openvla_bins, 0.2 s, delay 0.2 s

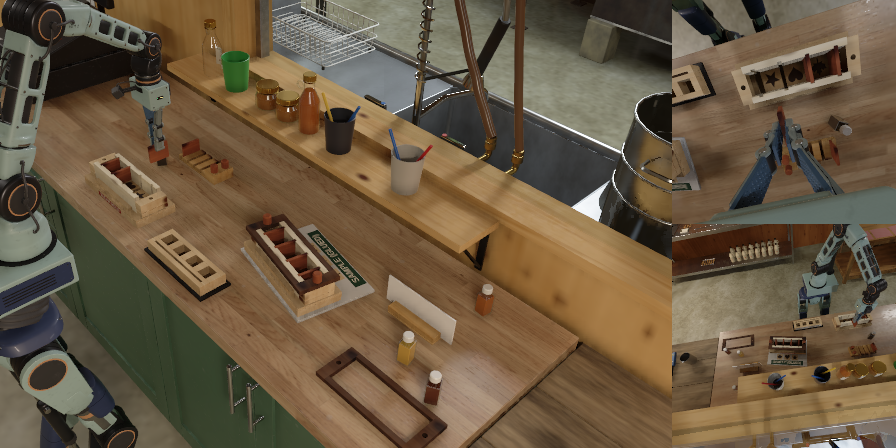R -481 -220 1917, -3 79 61, -69 -46 56, 7. Base. Camera 2103, 4 -79 -61

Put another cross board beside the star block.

119 147 117 128 128 128 0 128 128 128
